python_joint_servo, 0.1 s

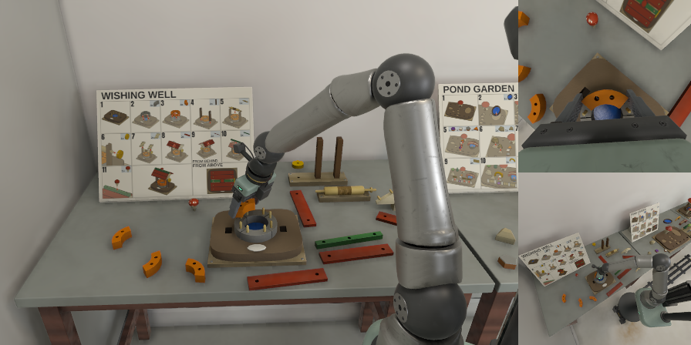R joints 54 22 32 113 -17 25 5, 530 -226 995, 38 -10 -92, -27 -96 -1, 80. Torso joints 519. Camera 71 585 1611, 40 -78 -48, -89 -45 -1
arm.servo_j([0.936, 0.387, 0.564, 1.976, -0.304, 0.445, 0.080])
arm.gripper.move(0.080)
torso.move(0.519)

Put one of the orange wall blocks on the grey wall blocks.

arm.servo_j([0.917, 0.403, 0.542, 1.987, -0.321, 0.417, 0.096])
arm.gripper.move(0.068)
